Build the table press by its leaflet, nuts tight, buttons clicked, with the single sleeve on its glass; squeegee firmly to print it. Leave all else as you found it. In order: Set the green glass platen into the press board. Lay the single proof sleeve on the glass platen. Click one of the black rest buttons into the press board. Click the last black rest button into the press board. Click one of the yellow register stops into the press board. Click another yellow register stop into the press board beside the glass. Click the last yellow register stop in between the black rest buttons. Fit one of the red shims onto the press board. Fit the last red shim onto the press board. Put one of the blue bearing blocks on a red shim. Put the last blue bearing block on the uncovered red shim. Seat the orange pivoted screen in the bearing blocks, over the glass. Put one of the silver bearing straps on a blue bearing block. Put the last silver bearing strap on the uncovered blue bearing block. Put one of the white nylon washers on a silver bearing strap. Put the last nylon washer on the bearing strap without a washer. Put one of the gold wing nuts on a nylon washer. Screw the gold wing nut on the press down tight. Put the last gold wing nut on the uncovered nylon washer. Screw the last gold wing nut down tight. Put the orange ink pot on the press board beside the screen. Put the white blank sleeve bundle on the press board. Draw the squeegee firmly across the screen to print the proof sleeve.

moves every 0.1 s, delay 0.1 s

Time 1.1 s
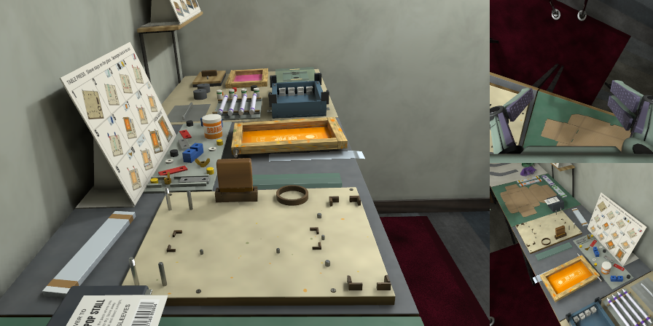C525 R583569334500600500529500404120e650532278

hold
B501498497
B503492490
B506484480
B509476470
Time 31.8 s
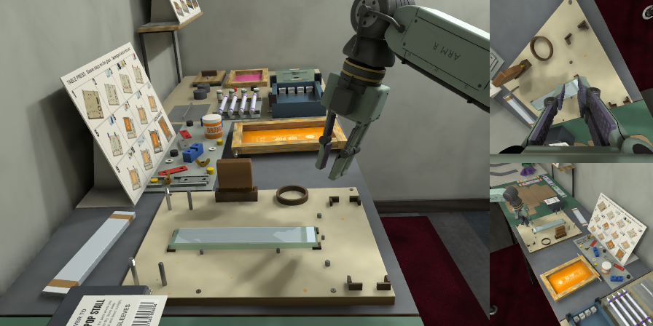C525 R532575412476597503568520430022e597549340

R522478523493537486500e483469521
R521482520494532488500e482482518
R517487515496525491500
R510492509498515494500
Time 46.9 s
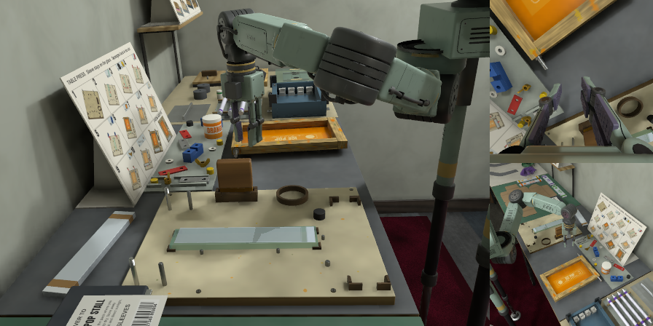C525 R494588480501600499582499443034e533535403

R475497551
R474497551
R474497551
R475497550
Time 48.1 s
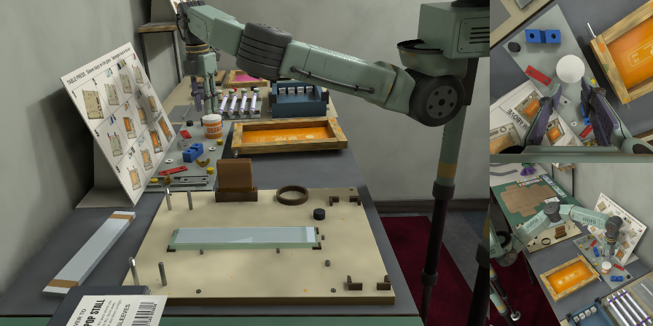C525 R464586540501600500582499443034e506537461

R479505541
R481510536e507508550
R483517532
R486520526
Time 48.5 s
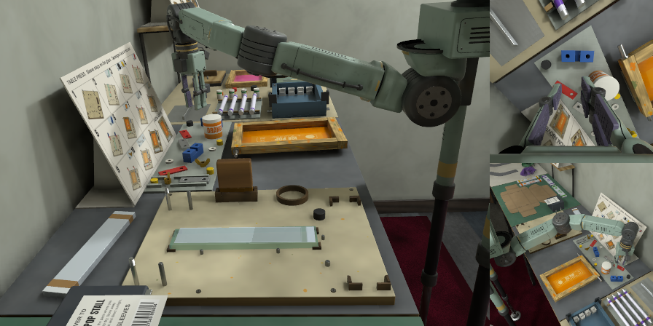C525 R455589557502600500582498443034e507541486

R489519519
R493515511
R497511504
R498508500
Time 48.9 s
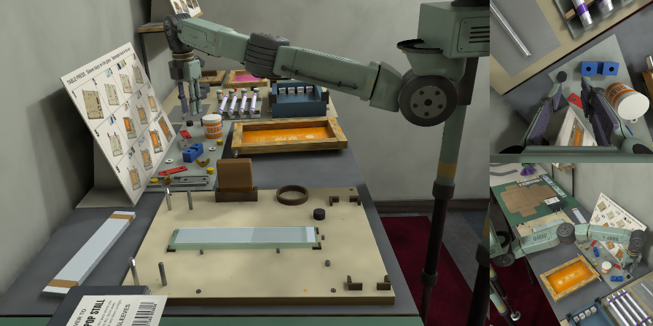C525 R450596566501600500582499443034e509547499

R498505499
R499503499
R500502500
hold
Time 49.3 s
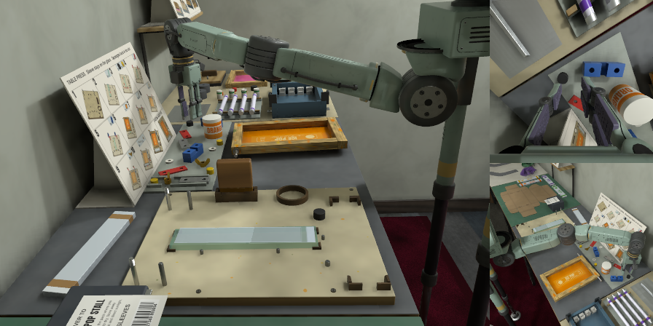C525 R450598566500600500582500443034e509548499

hold
hold
hold
R497498506
R494496512
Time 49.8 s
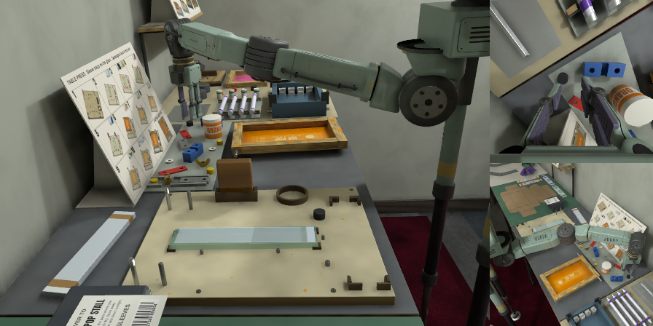C525 R450599566500600500582500443034e509548499

R494497513
R496499509
R498503504
R499506501
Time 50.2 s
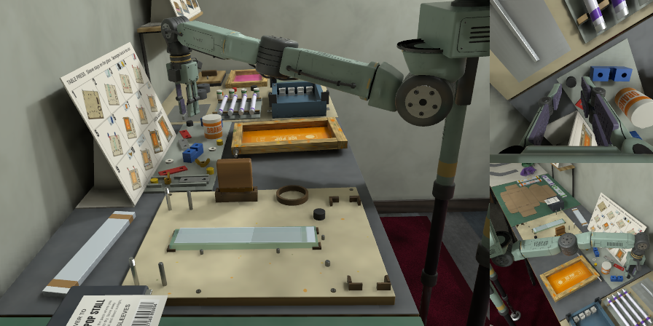C525 R448598571501600500582500443034e516551514

R499507500
R500504501
R500502501
R500501500
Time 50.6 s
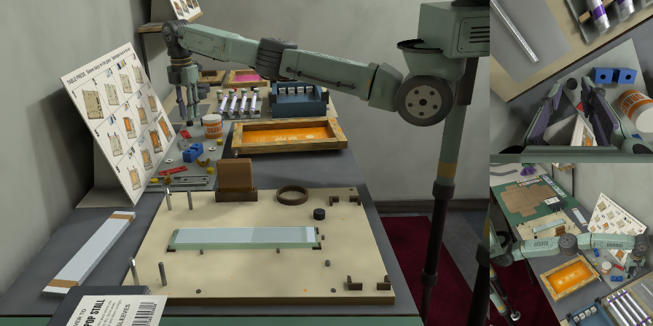C525 R447600571500600500582500443034e516551513

hold
hold
hold
hold
R500507499
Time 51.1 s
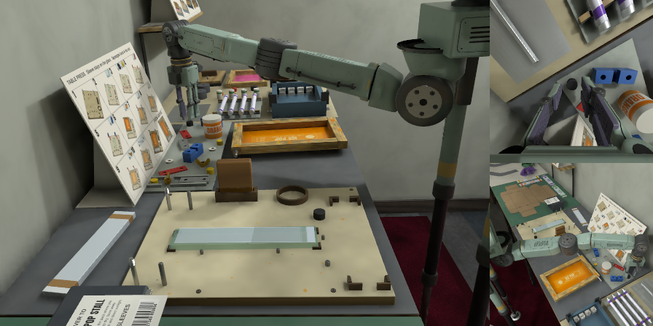C525 R447600571500600500582500443034e515552513

R500514499
R499514499
R500509500
R500505500
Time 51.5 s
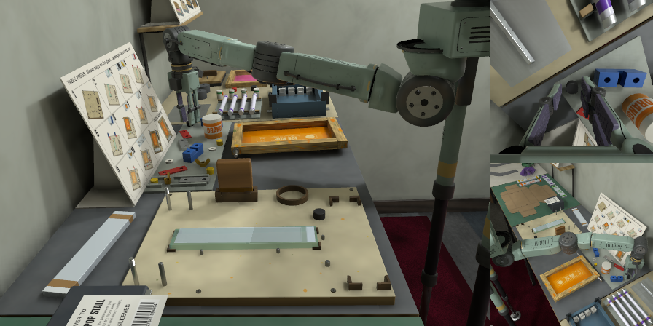C525 R447605571500600500582500443034e513553510

hold
R500501500
hold
R500500500500500500478
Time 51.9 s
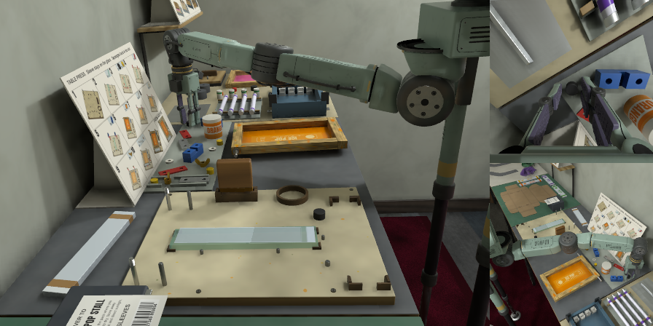C525 R447606570500600500582500443034e513553509

hold
hold
hold
hold
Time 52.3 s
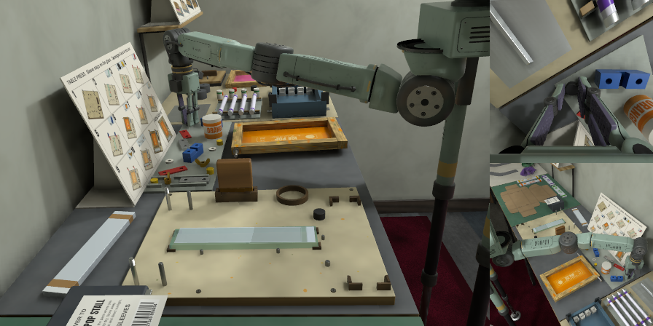C525 R447606571500600500582500443021e513554509

hold
hold
hold
R500491499
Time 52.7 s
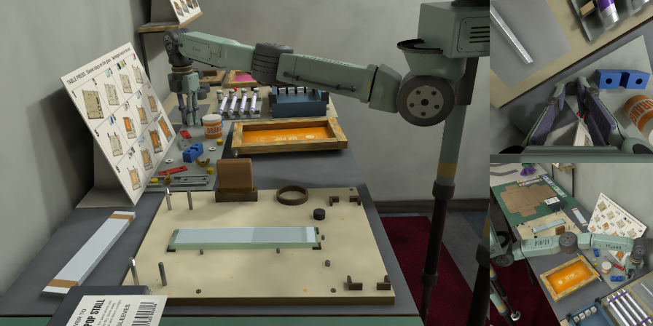C525 R447606571500600500582500443020e513554509

R501476496
R504469490
R508474480
R510480472
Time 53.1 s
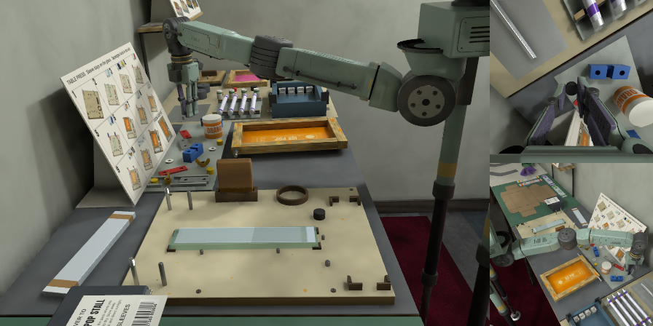C525 R448598569500600500582500443020e512549506

R512481467
R514479463
R515481461
R514486462
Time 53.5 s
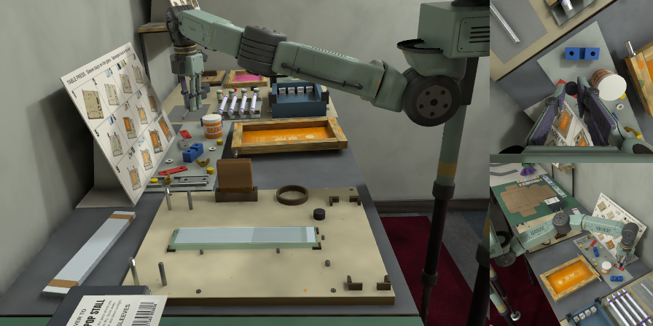C525 R454588553499600500582501443020e506541483

R515491461
R517493454
R519493450e508487444
R520494448
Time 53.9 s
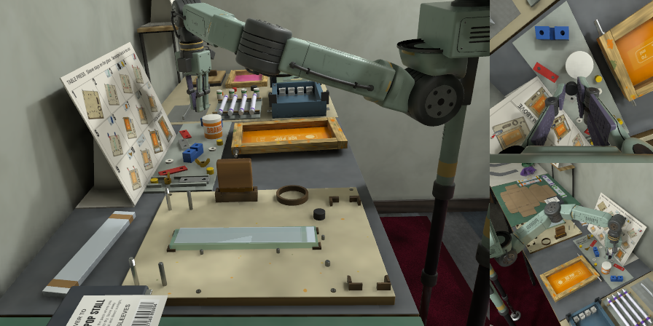C525 R462584536499600500582501443020e506535461

R520494447
R520494446e514499446
R520494447e514508448
R520494446e518508449
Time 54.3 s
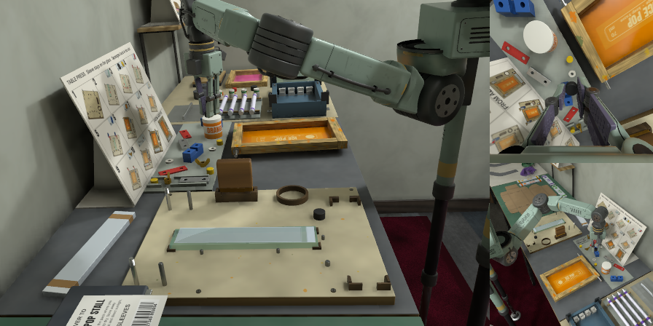C525 R471581514499600500582501443020e513531437

R520494447
R520494448
R520494446
R519494447
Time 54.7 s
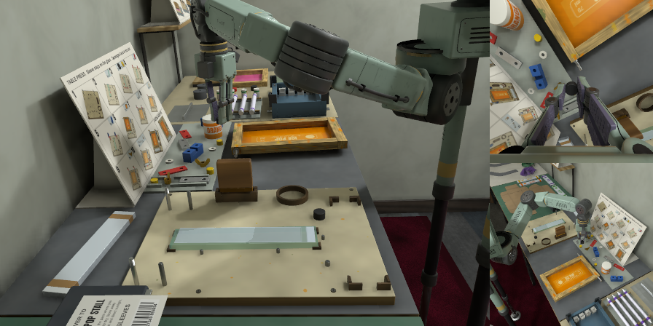C525 R480579491499600500582501443020e523533416

R520494446
R520494446e540500462
R520494447500499499500e544498465
R520494447
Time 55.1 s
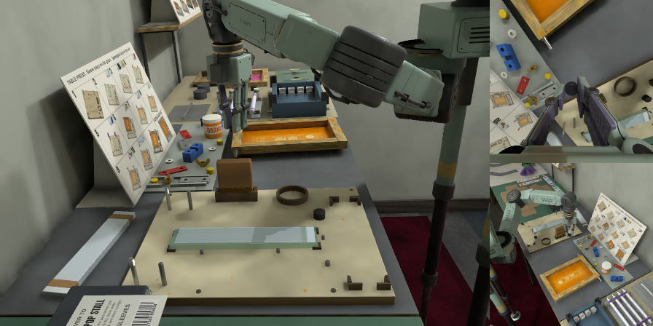C525 R489576469500600500582500443020e539534399

R519495448
R519496447
R519497448e545506478
R519499450e546502482
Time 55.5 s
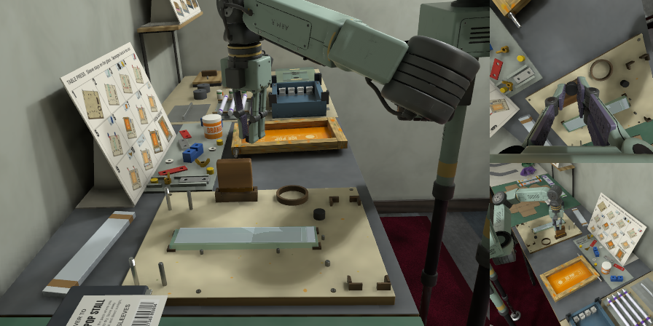C525 R498574447500600500582500443020e557537387

R516503457e545495488
R514508461e541497491
R514513461e536507491
R516518458e539510491
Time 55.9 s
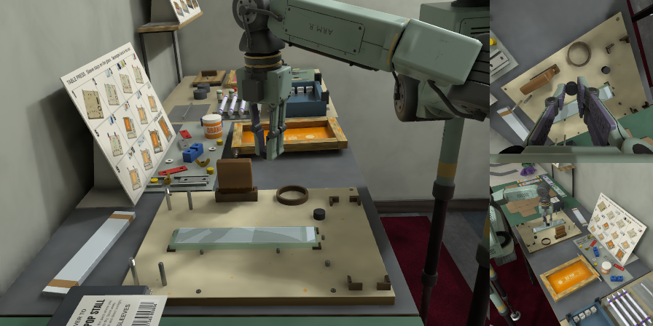C525 R505576429500600500582500443020e577537381

R518521454e543505495
R518522452e542509496
R518522452e538517496
R518523451e538506501
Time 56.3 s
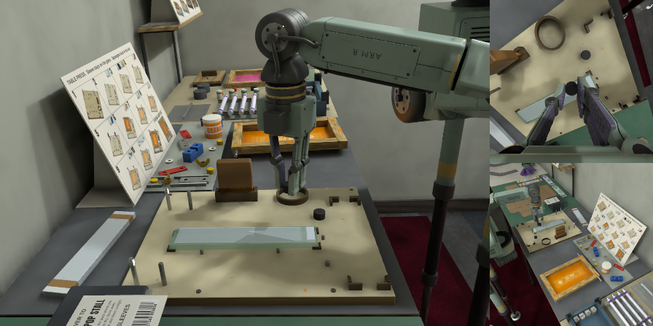C525 R513585409500600501582500443020e594541379

R518523452e536503503
R518521454e530509502
R515518461e522513501
R510513473
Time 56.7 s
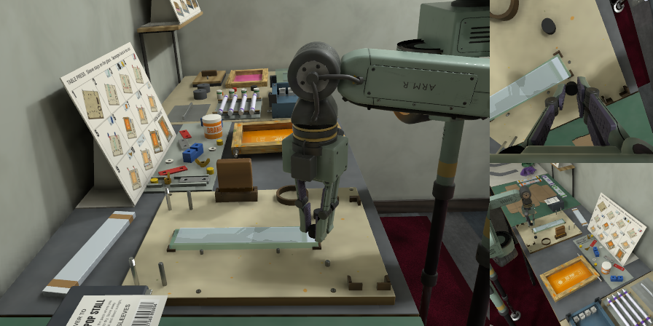C525 R522595390500600501582500443020e609546379

R506510484
R502508493
R500508498
R500506500
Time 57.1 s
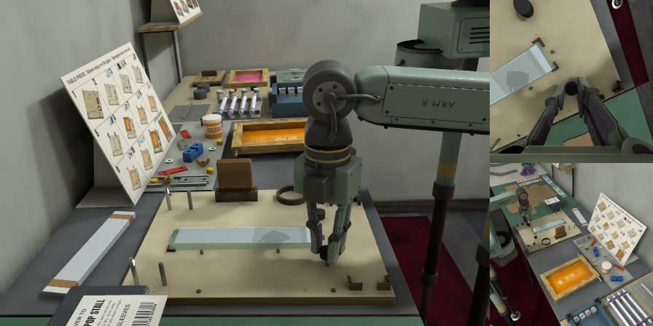C525 R524599384500600500582500443020e613549380

hold
R500501500
hold
hold
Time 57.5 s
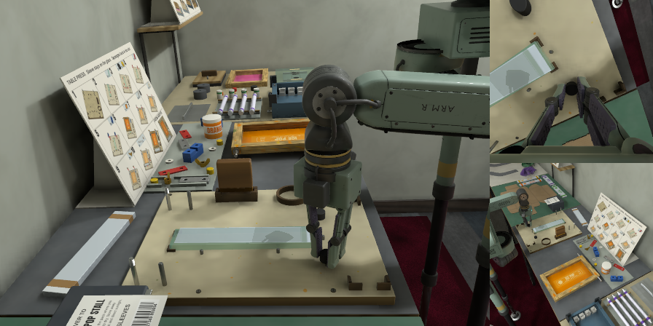C525 R524600384500600500582500443020e613550380

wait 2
R500501500
R501502500
R501504500
R500505500
R500506500
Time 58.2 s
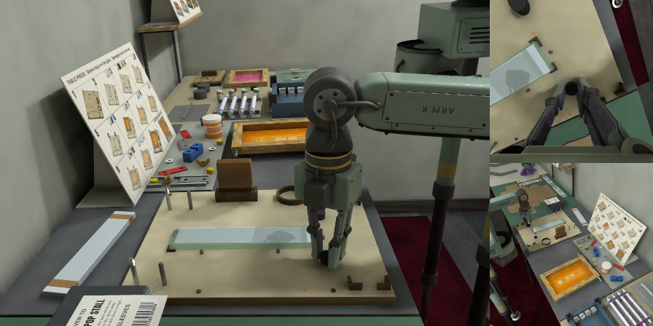C525 R524601383500600500583500444020e614550380

R500506500
R500506500
R500507500
R499507501500500500500
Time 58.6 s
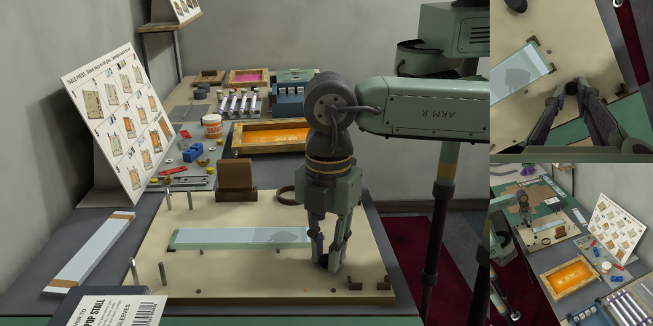C525 R524603383500600500583500444020e614551379

R499505501
R499501501
R499497501
R499496501
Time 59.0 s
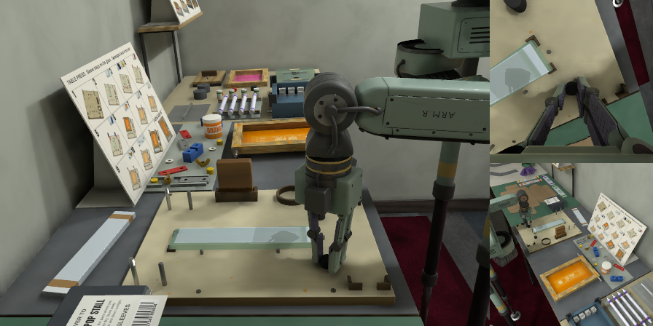C525 R524603383500600500583500444020e614551379

hold
hold
R499496501500500500514
hold
hold
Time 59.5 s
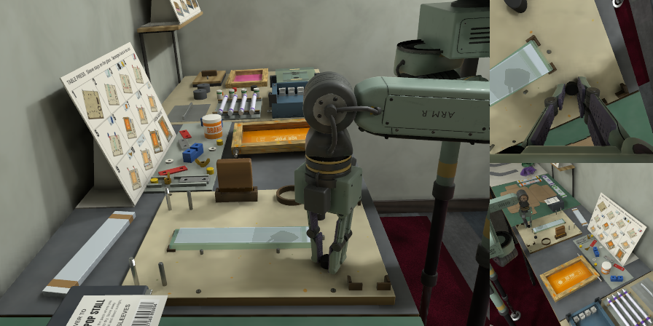C525 R524602383500600500583500444023e614551379

hold
hold
hold
R500491501
R498476504
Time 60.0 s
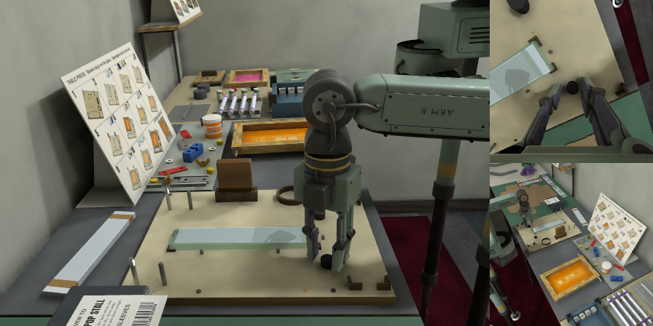C525 R524602384500600500583500444034e614551379

R492469515500499500500
R483474532500497500500
R477480543500496500496
R476481547500496500500
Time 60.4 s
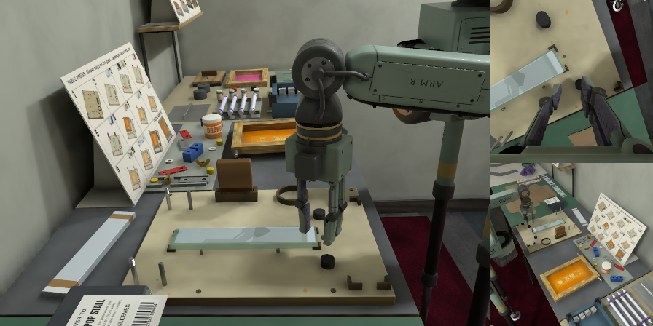C525 R520591390500600500584500445034e609544380

R476481548500496500500
R476481547500496500500
R475481547501496500500e462477509
R475481547501496500500e459486508
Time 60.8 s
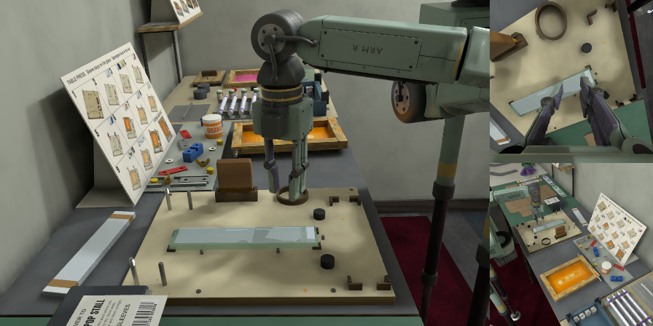C525 R509583410500600499587499451030e593535381

R475483548501496501500e453495508
R475488548501496501500e454494511
R475493549500496500500e452497513
R476497546500496500500e451503514
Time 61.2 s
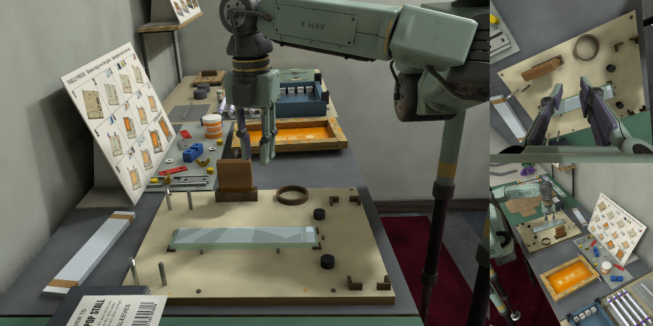C525 R498576431500600500590500456030e574530385

R477500542501497501500e458501516
R481501536501497501500
R482506536500497500500
R480515539500497500500
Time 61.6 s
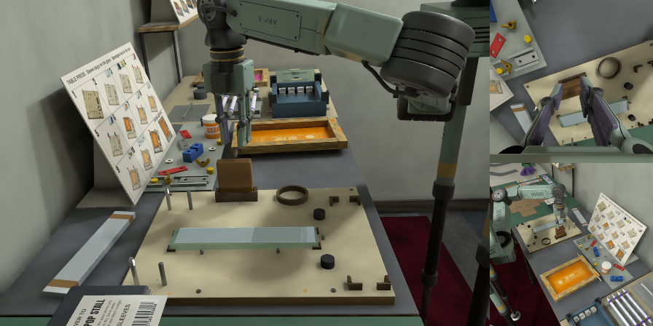C525 R489575447500600500592499460030e555530391

R478525542500497501500e458518519
R478531542501497501500e458525519
R479534539e463520521
R480533537500499501500
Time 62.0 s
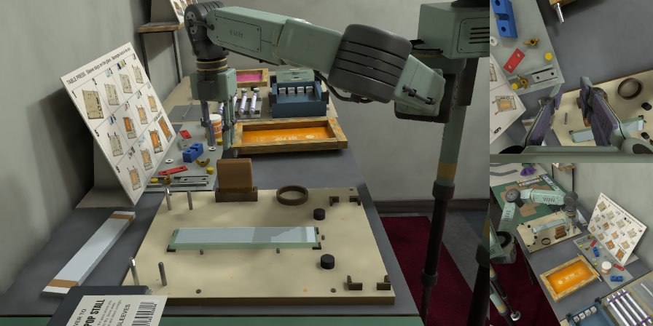C525 R479584466501600500594499465030e538534399

R484528532
R488520522
R493514511
R497511504
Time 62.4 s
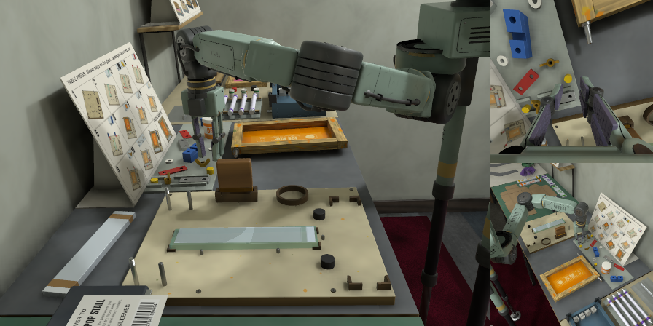C525 R471596479501600499594499466030e527539408

R500508501
R500505500
hold
R500501500
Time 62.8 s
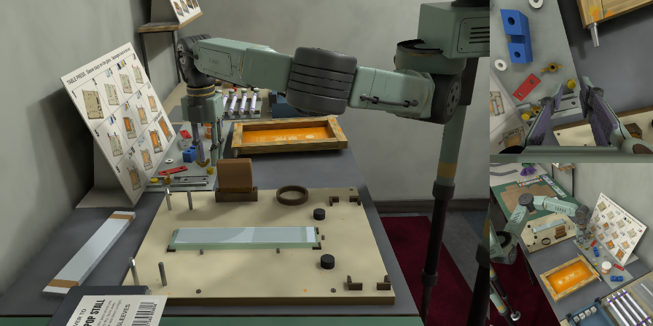C525 R471600480500600499594500466030e526541409

hold
hold
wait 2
R500506499
R500511499
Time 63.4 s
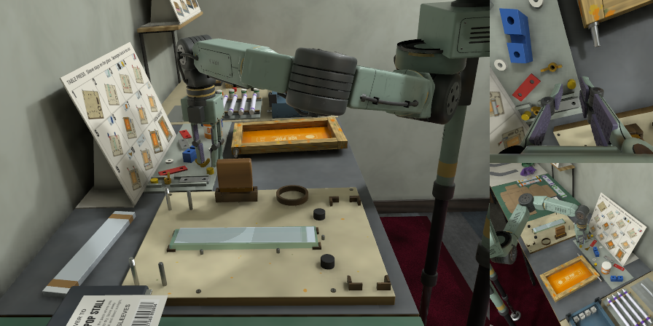C525 R471600480500600500594500466030e526541409

R499511500
R499508500
R500506500
hold
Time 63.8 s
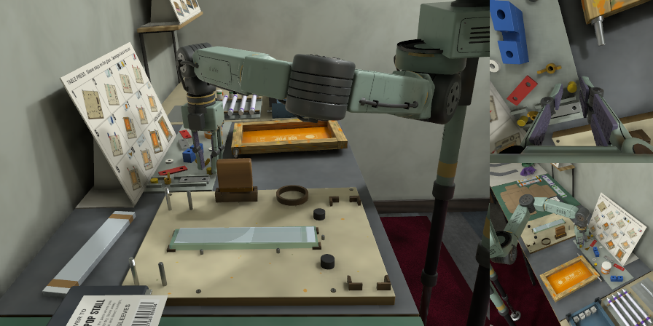C525 R470604480500600499594500466030e525543408

R500501500
R500500500500500500479
hold
hold
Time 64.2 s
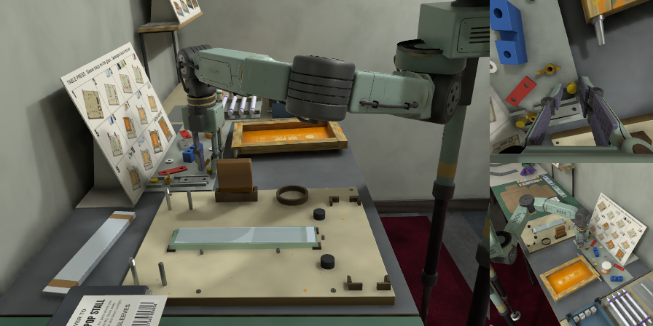C525 R471605480500600499594500466027e525543408

hold
hold
hold
hold
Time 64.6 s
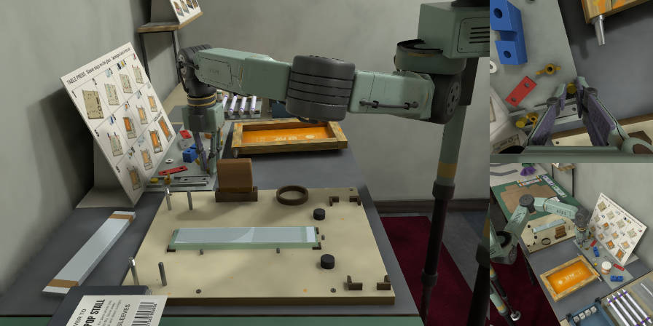C525 R471605480500600499594500466016e525543408

hold
R500497500
R500484498
R500470494
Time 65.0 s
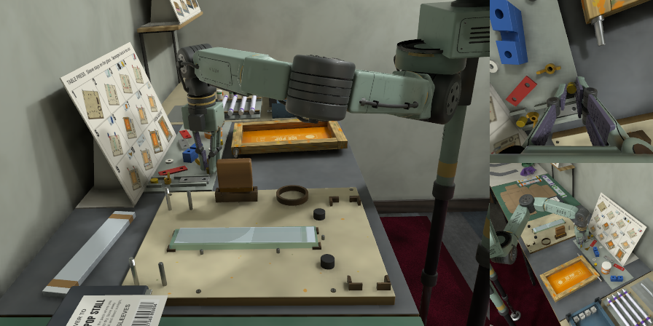C525 R471605480500600500594500466016e525543408

R500464480
R500465465
R500466458
R500467458
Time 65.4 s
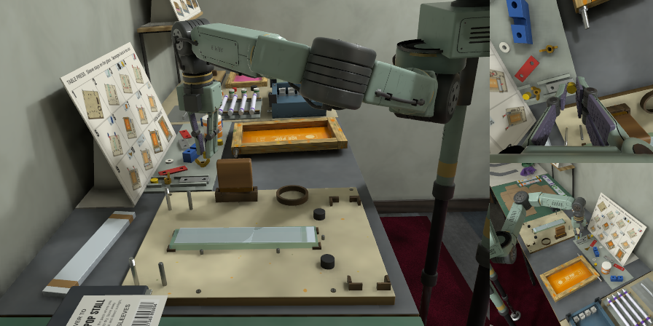C525 R471589469500600500594500466016e531537405

R500468456
R500471456
R500478459500499500500
R500485462
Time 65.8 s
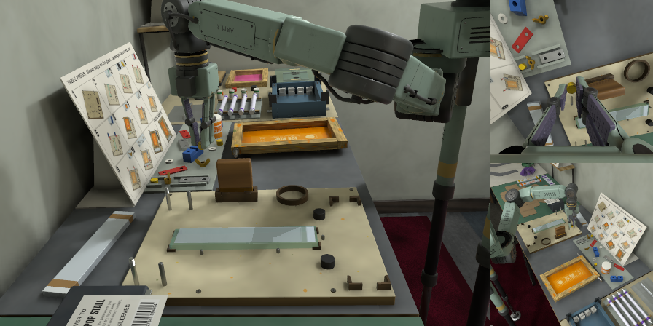C525 R471576451500600500594500466016e541534398

R500494463
R500501464
R499509465
R499515465
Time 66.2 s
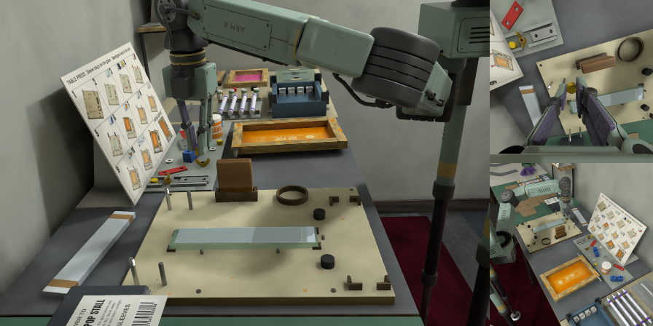C525 R472574435500600500594500466016e548534393

R500522461
R500526457
R500529454
R500527455
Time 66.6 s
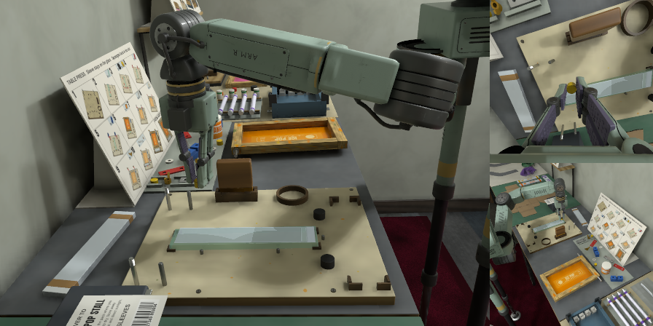C525 R472582420500600500594500466016e554540387

R500527455499499500500
R500524460
R500519470
R500513479
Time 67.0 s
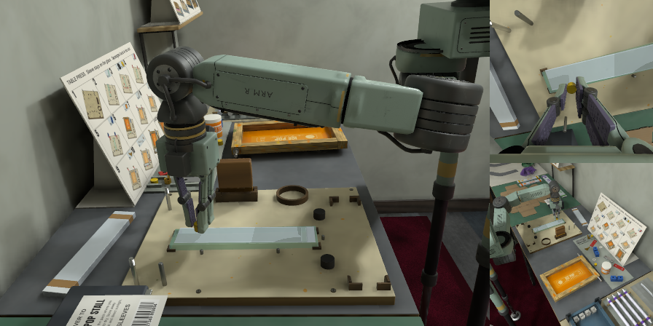C525 R473595400500600500594500467016e560547383

R500509491
R500508498
R500506500
R500504500
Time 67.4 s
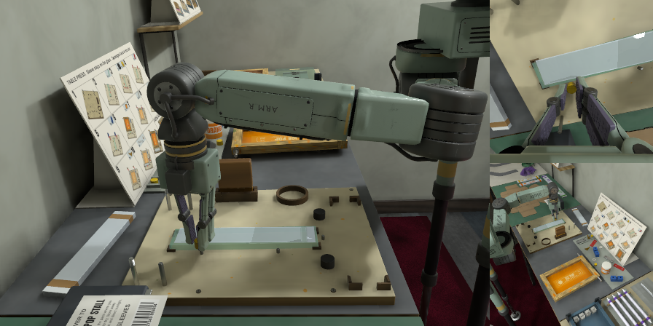C525 R473599396500600500594500467016e561550382

hold
hold
R500502500
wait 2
R501504500
R501506499
hold
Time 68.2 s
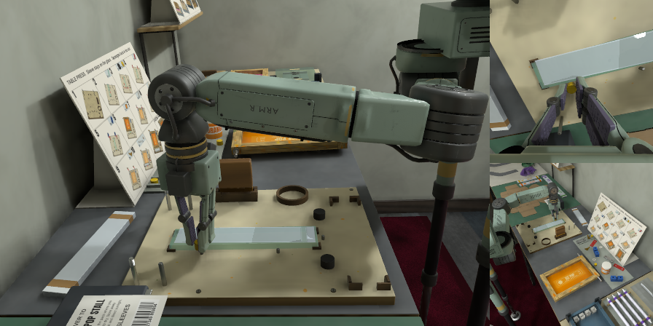C525 R473599396499600500594500467016e561550382

R501507499500500499510
R501507500500500499507
hold
R501501500
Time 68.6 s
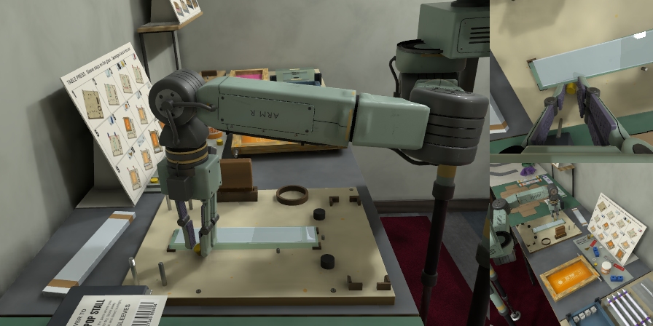C525 R473601396500600500594500467023e562551381

hold
R500499500
R500497500500500500477
R500496500
hold
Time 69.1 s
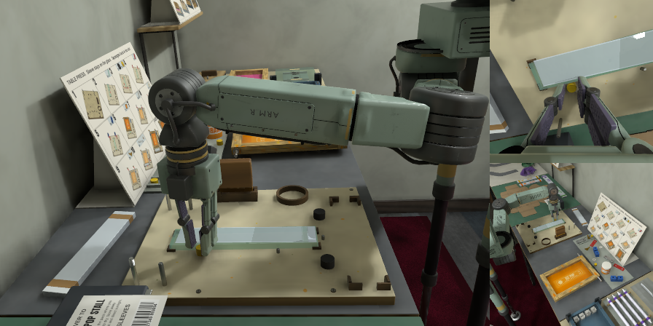C525 R473600396500600500594500467020e561551381

hold
hold
R500503500
R500506500
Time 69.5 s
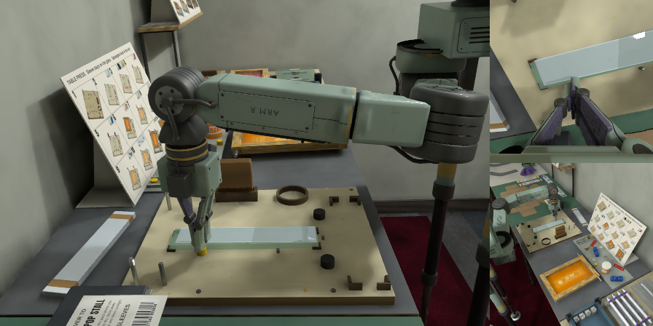C525 R473600396500600500594500467000e561551381

R500508500
R500508500
R500511500
R500514500
